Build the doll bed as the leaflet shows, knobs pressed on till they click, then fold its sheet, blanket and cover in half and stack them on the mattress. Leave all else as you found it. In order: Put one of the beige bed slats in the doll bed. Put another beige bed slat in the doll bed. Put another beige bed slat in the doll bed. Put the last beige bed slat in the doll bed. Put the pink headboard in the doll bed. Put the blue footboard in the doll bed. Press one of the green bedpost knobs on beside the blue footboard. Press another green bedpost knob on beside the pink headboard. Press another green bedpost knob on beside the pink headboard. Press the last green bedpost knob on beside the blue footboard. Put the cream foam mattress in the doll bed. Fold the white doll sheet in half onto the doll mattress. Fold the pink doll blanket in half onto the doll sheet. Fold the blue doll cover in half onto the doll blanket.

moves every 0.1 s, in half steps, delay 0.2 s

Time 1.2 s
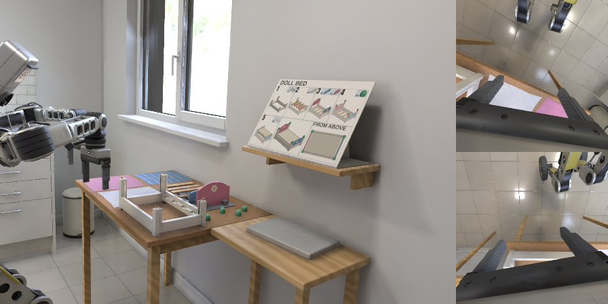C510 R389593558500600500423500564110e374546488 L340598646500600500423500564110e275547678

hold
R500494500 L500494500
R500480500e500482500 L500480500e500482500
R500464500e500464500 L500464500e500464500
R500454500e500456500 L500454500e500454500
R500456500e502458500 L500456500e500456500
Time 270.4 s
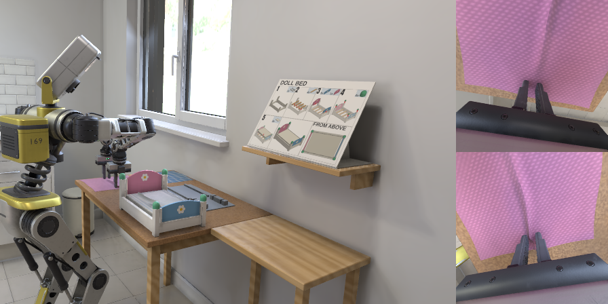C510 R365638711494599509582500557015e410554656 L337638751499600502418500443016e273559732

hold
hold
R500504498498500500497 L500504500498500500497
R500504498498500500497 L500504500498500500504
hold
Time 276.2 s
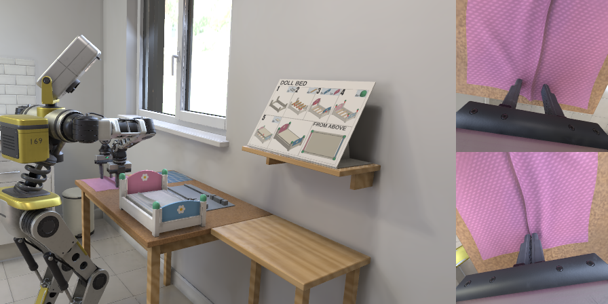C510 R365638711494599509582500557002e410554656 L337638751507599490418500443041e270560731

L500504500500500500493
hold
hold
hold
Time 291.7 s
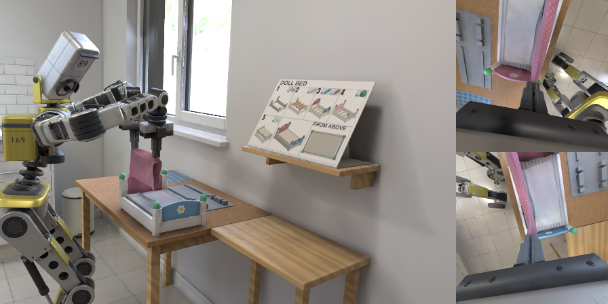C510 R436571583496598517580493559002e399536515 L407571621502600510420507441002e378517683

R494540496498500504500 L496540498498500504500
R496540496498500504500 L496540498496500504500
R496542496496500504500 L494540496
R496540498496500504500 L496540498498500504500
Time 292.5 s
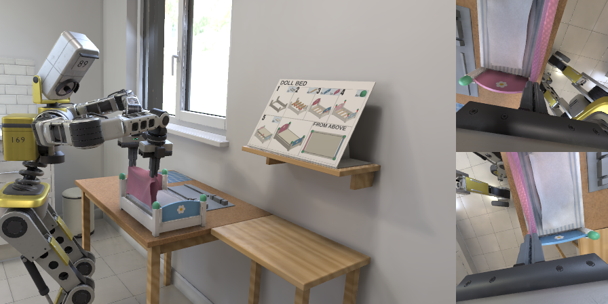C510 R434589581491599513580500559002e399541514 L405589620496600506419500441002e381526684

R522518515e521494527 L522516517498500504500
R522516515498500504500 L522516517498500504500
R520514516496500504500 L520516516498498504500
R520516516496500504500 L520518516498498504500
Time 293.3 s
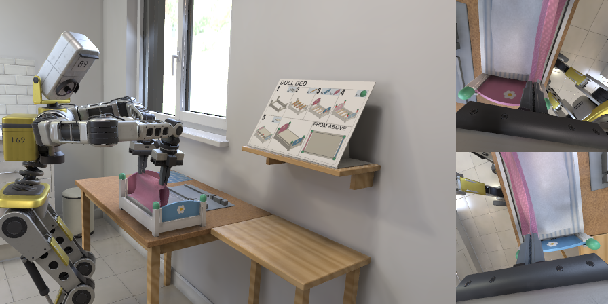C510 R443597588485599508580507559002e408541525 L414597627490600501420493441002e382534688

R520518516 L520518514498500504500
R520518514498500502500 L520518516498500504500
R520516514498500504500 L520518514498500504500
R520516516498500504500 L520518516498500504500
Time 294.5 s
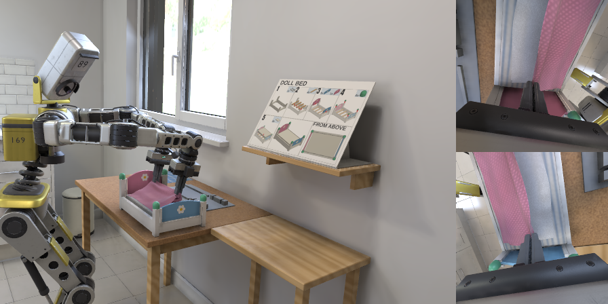C510 R455609598477597503579517559002e418546545 L427609637482598496421483441002e384545687

R514514510498500502500 L514514510498500504500
R514514510 L514514508
R514514510498500502500 L514514510498500502500
R512514510498500502500 L512514510498500502500
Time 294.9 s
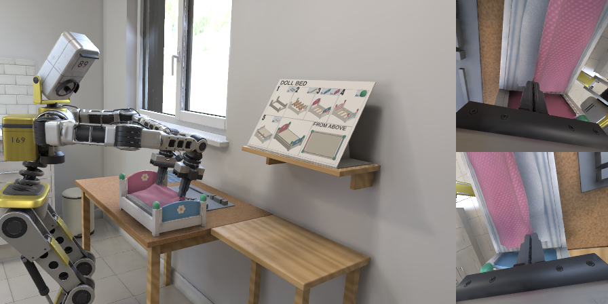C510 R458612600475597501579520558002e420548551 L430612639480598494421480442002e384548686

R512514508498500502500 L512514510
R510510506 L508510506500500502500
R506506504 L506506504
hold
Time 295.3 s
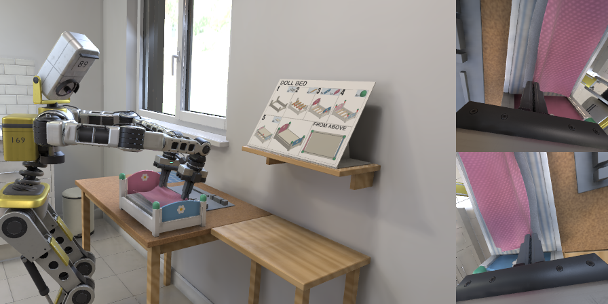C510 R461615602474596500579521558002e421550557 L432615641478597493422478442002e385550685

hold
R500500500
R500500500500500502500
hold
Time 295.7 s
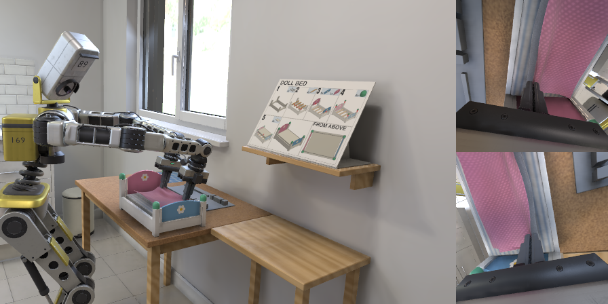C510 R462616603474596500579522558002e421551558 L433616642478597493422478442002e385551683

hold
hold
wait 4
R502502500498500500500 L502504502498500502500
R502506502498500502500 L502506502
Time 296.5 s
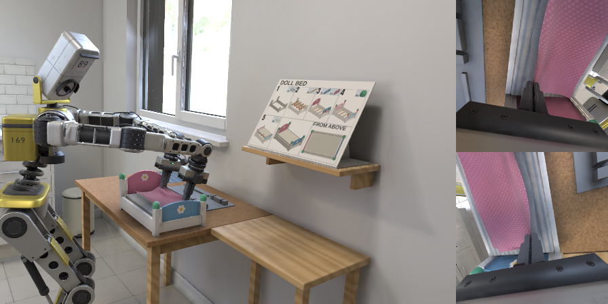C510 R462616603473596500578522558002e421551559 L433616642478597493422478442002e385551684

R504510502498500504500 L502508502498500502500
R504510502498500504500 L504510502498500504500
R504508502 L504508502
R502506502498500502500 L502506502
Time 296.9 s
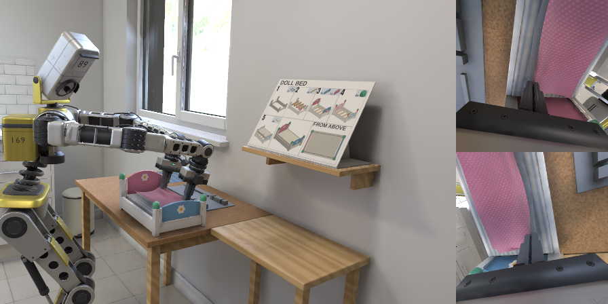C510 R462617603472596499578524558002e421552561 L434617642477597491422476442002e385552683

hold
R500502500
hold
L500500500498500502500
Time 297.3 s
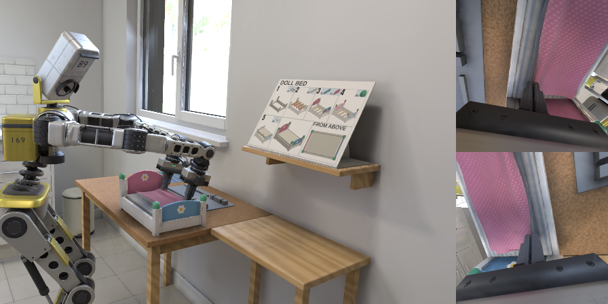C510 R463618604470595498578526557002e421553564 L434618643475597491422475442002e385553682

hold
hold
hold
R502500500500500500510 L502500500502500500510
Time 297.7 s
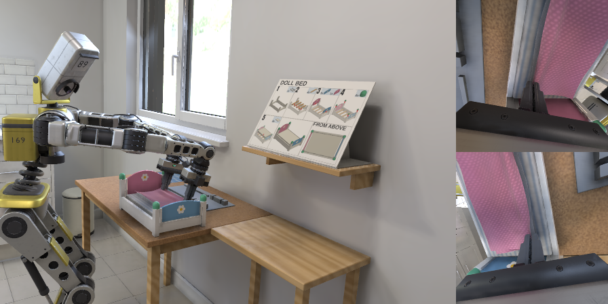C510 R463618604470595498578526557002e421553564 L434618643475596490422474443002e385554681

R502500502500500500507 L502500502500500500507
R502500502 L502498502500500500500
R502498502500500500509 L502498502500500500509
R502498502 L502498502
R504496504500500500510 L504498502500500500517
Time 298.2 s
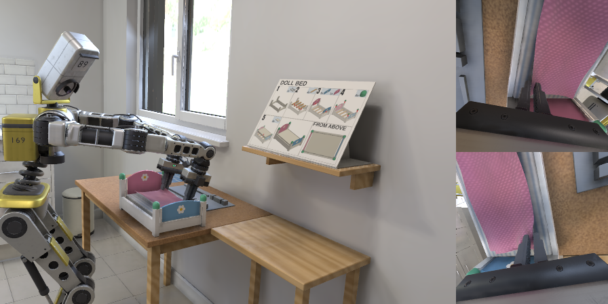C510 R463618604470595498578526557009e421553565 L434618643475596490422474443008e385554681

R506494504 L506494504
R506490504500498498505 L506490504500500498504
R506482504502500496500 L506482504502500496500
R504476504502500496504 L506478504502500496505
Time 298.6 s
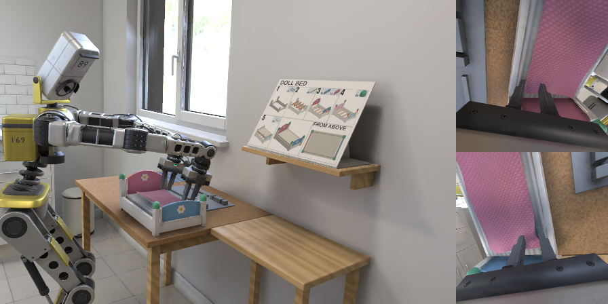C510 R464617604470595498578526557028e421553566 L435617643475596490422474442028e385553680

R504476504502500496500 L504474504502500496500
R504474504502500496505 L504474504504500496505
R502466502504500494500 L502466502504500494500
R496458500506500492504 L496458498506500492504
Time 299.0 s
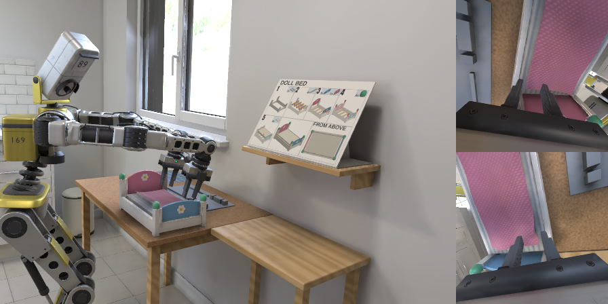C510 R465613605473596499578523558037e421551565 L436613644478597492422477442037e385550682

R488448498508500486500 L488448498508500486500
R480444494510500484504 L480444496508500482504
R476442491510500484500e484460432 L476442493508500482500
R478444491508500484503e479464438 L476444491508500484503
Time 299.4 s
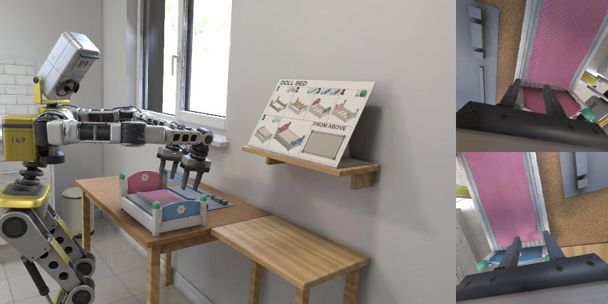C510 R464604605479598503580515559046e421545557 L436604644484599496420485441046e384543686

R480448494508500484500 L480450494506500486500
R482456496508500488500 L482456494506500486500
R486466496506500490500 L486464496504500490500
R490472496504500492503 L490472496504500492500
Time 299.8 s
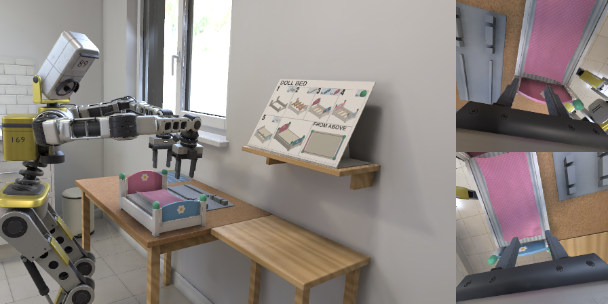C510 R460592604492599510581500559053e417538544 L431592643497600502419499441053e381533692

R494480498 L494482498
R496490498502500498500 L496490500502500498503
R498496500 L498496500
hold
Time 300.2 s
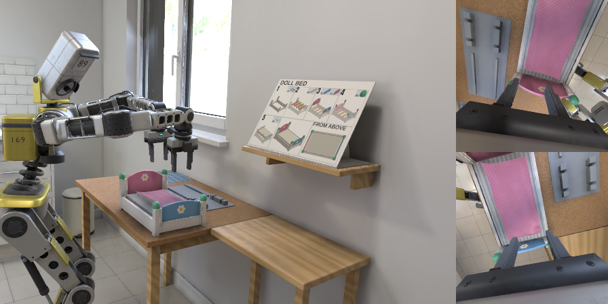C510 R457586603498599514580494559056e414536538 L428586642504600505420506441053e379528694

hold
hold
hold
hold
hold
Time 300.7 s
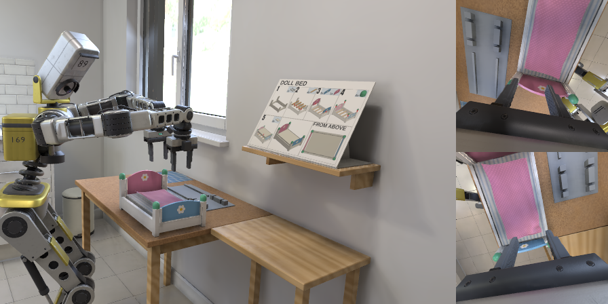C510 R457585603498599514580493559056e414536538 L428585642504600506420507441056e379527694

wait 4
B500500503
B500500511
B500500524
R500500502 L500500502 B500500537
L500500504 B500500549
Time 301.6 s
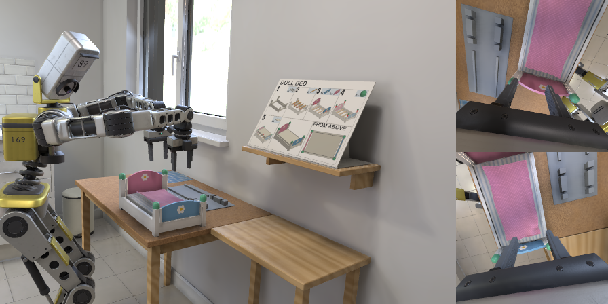C510 R457585606498599514579493561056e415536539 L427585644504600506421507439056e378527694

R500500502 B500500559
R500500502 L500500502500498498500 B500500567
B500500572
R500500502 L498500500500500500500 B500500574
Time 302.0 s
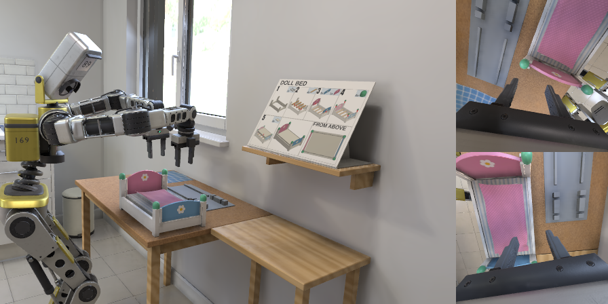C510 R457585628496599514568493573056e425536554 L422585661503600507432507427056e366527703

B500500574
L500500500 B500500572
B500500568
B500500561
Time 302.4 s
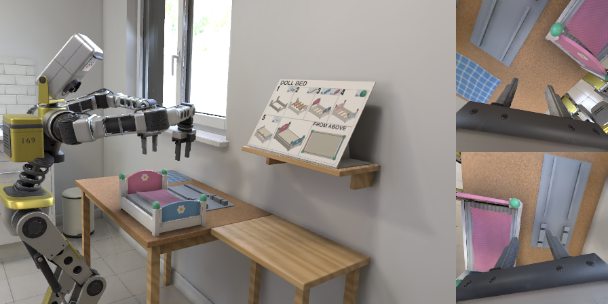C510 R449585663493599512548493587056e438536586 L407585686502600507452507413056e340527713

B500500551
R500500498 B500500539
L502500498 B500500527
R502500498 B500500514
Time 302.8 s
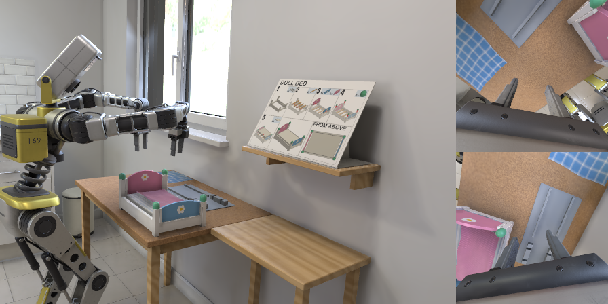C510 R441585682491599511535493593056e441536602 L395585699501600507465507406056e327527715

R502500496 L502500496
hold
hold
R500498502
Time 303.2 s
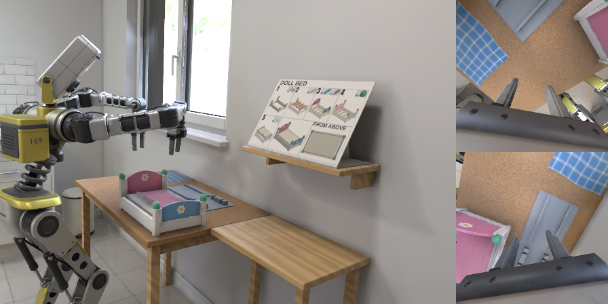C510 R439585686491599511532493595056e441536608 L393585701500600507469507405056e322527715

hold
R500500500
hold
hold
R500500500
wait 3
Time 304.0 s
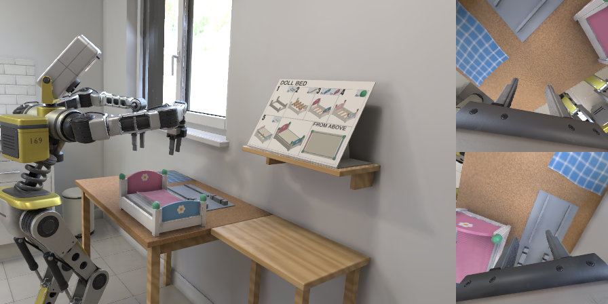C510 R439585686491599511532493595056e441536608 L393585701500600507469507405056e323527715

hold
R496502506500502500497 L498502508500502500497
R492504514502504498500 L496504520502504498500
R483508526504508498496 L491508538502508496500
R475512535504512498487 L487512554502514494500
R467514547506518496500 L482516574504518494500
R461518557508520494492 L480518588506520492500
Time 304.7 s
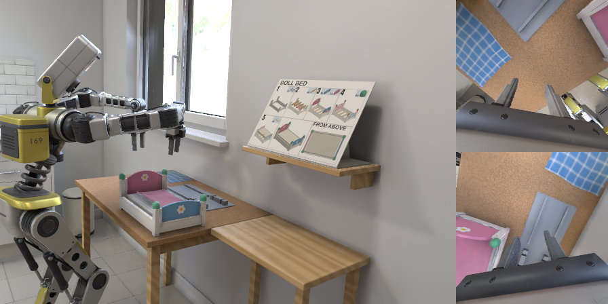C510 R437586689492599512535491593049e441536610 L392586705502600508466509406056e320528717

R459520563508522494500 L480518594506522492479
R458520565508522496491 L478518596506524492470
R457520563508522496500 L478520596506524490500
R457520563508522494493 L478520596506524490493
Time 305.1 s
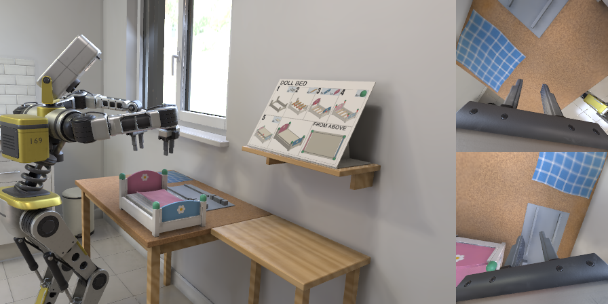C510 R429590700497598518547485587032e438537619 L388590723509599511453514413032e311531724

R459524563508522494500 L480526594506522492500
R461532561508522496495 L482530590506520492494
R463540557508520496500 L482538582504520492500
R465544555508518494500e463512553 L484544578504520492500
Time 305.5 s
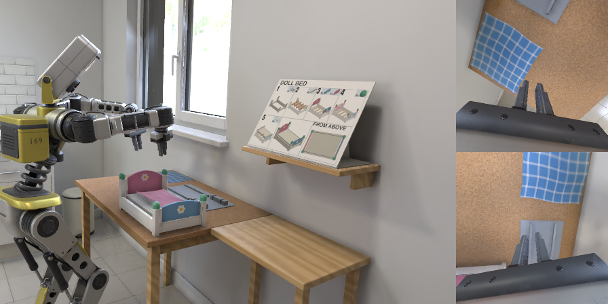C510 R419594714504597523560479577016e432538631 L383594744518598513439521423016e302537728

R467550553506516494500 L486552570504518492500
R471556549504514496496 L489556564504514494500
R473562545504512496500 L491560558502512494500
R475562543504512496495 L493562552502512494491
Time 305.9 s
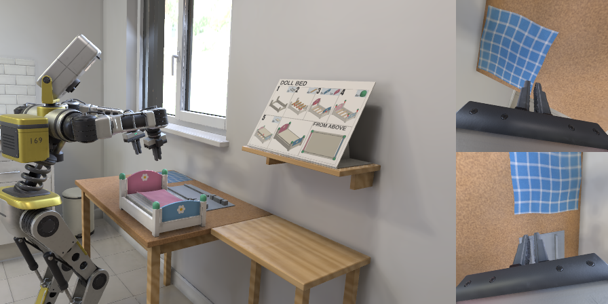C510 R412604726512596527570473566011e424541643 L379604760525596513430527434009e298544731

R473562543504510496500 L493562550502512496500
R475562541504510496500 L493562548502512496500
R481560534504510498500 L495560540502510496500
R485556526502506498500 L495558530502508496500
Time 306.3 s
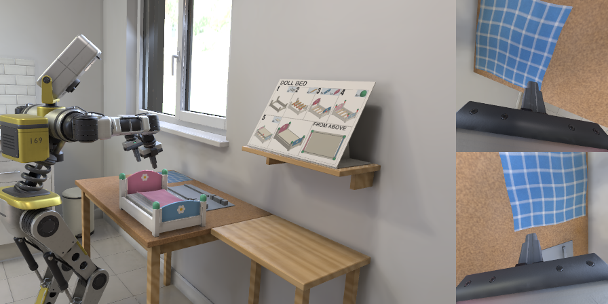C510 R406618736516595528575470559000e414549653 L377617772529595511425530440000e300554730

R492550514 L498550516
R496542506502502500500 L498542508
R500536500 L500534502
R500532500 L502530500
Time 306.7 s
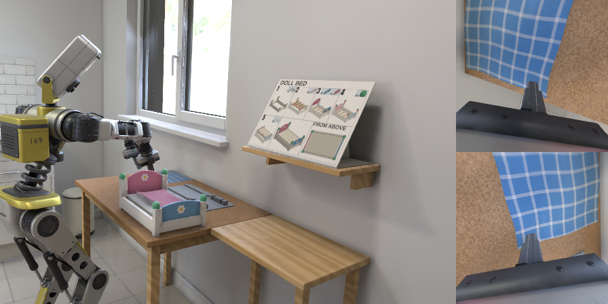C510 R403630742519594528577468555000e404558658 L376630779532594510423532445000e306562727

R500522500 L500524500
R500514500 L500514500
R502506500 L500506500
R500504500 L500506502
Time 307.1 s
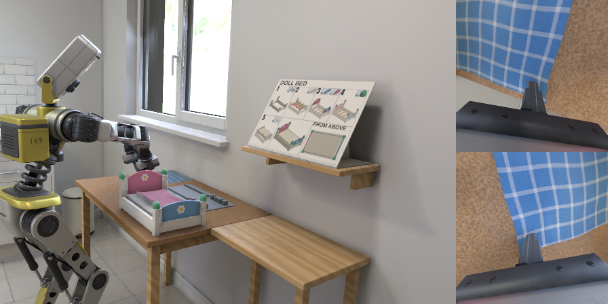C510 R402637742519594529577468554000e402562658 L376637779532594510423532445000e309566725

R500504500
L500504500
R500506500
hold
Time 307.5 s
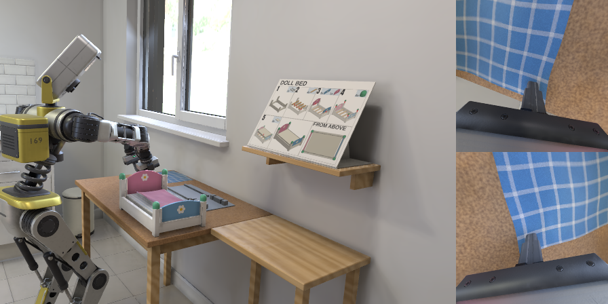C510 R403637742519594529577467554000e402563658 L376637779532594510423533445000e310567724

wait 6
R498504498 L498504498
R494504496 L494504496
R490506492 L490504492
R484506486 L484504488
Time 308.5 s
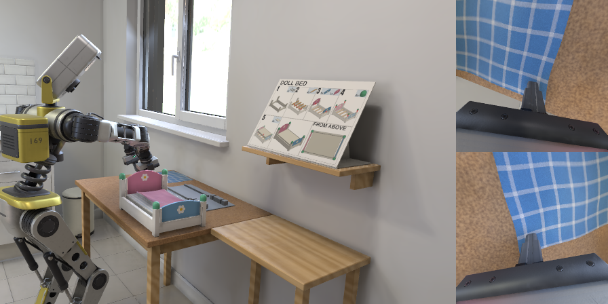C510 R402637742519594529577467554000e402563658 L376637779533594511423533445000e309567724

R480506484 L482504486
R480506484 L482504486
R480506484 L482504484
R480506484 L480504484
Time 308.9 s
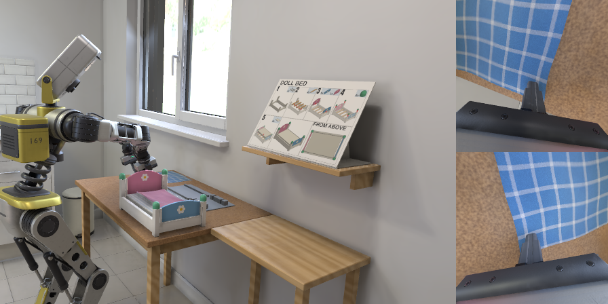C510 R400637740520594529577467554000e404562657 L374637777533594511423533445000e303566727

R482506484 L482504486
R484504486 L484504488
R488504490 L488504490
R490506494 L492504494
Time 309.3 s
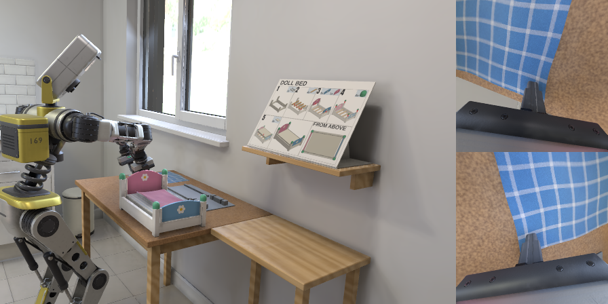C510 R397637737520594529577467554000e406560656 L370637774533594511423533445000e296565729

hold
hold
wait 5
R492504494 L494504496
R488504492 L490504494
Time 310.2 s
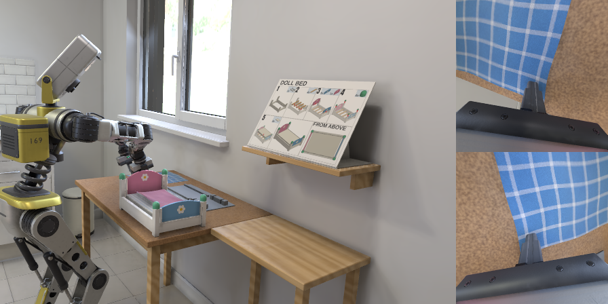C510 R396637736520594529577467554000e407560656 L370637773533594511423533445000e294564730

R484506488 L484504488
R480506484 L480504484
R475504477 L474504479
R471504473 L471504475e464486507
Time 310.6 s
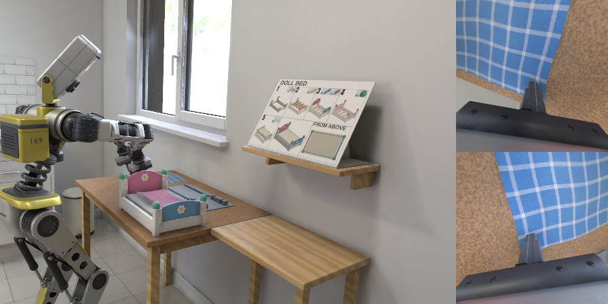C510 R394637734520594529577467554000e407560656 L368637772533594511423533445000e291564730

R471506473498500500500 L471504475
R471506475 L471504475
R469504473 L471504475
R469506473 L469504473
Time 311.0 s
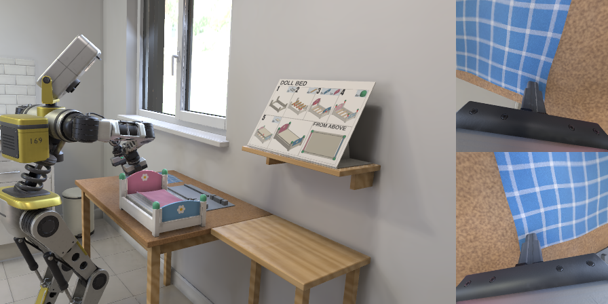C510 R389637730520593529577466554000e409558655 L362637767533594511423533445000e284561732

R469506473 L469504473
R469506473 L471504475
R469506473e500492500 L471504475
R469506473 L469504475
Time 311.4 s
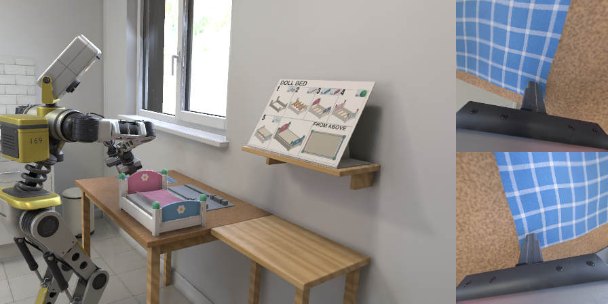C510 R383637725520593529577466554000e410557655 L356637762533594511423533445000e276560732

R469506471 L469504473
R469506471 L471504473
R469506473 L471504475
R469506473 L469504475
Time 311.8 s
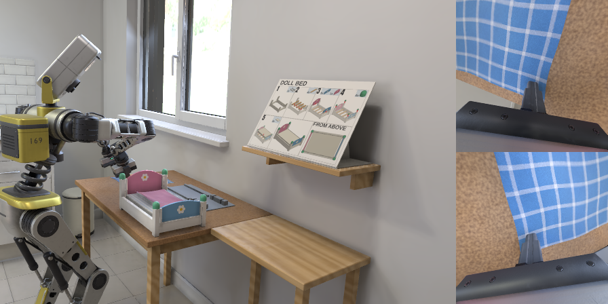C510 R377637720520593529577466554000e410556655 L351637757533594511423533445000e269558731

R469506473 L469504475
R469506471 L471504473
R467506471 L471504473
R469506473 L471504473
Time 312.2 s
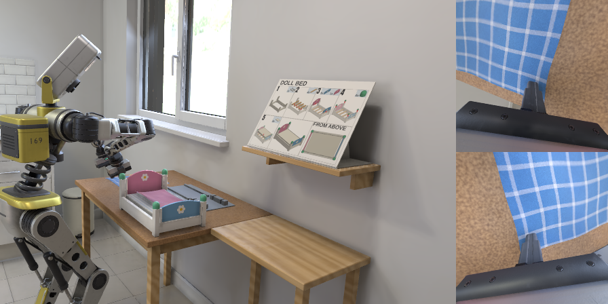C510 R371637715520593529577466554000e409555655 L345637752533594511423533445000e263558730

R471506473 L471504475
R473506475 L473504477
R476506479 L478504481
R480506482 L482504486
